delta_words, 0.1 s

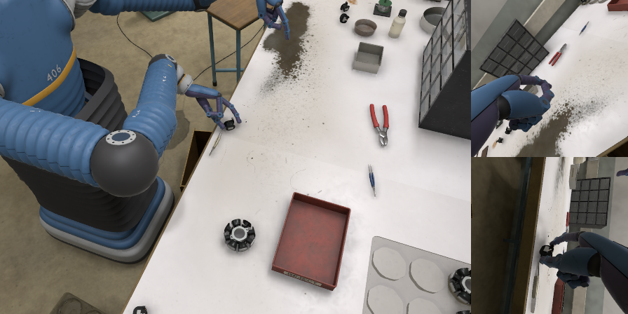R -69 834 711, 27 73 -62, 94 -5 35, 0, tips 26 65 140, 24 121 139, 6 31 67, -9 29 62. L 88 668 982, 0 100 0, -94 0 33, 0, tips 35 -90 107, 30 -118 142, 5 -31 68, -8 -28 61. Camera 858, -1 81 58, 100 1 0

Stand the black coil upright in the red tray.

R right 4 down 4 near 3t500501500i500500500m500499501r500500500 L tipaway 0t500500500i500500500m500500500r500500500
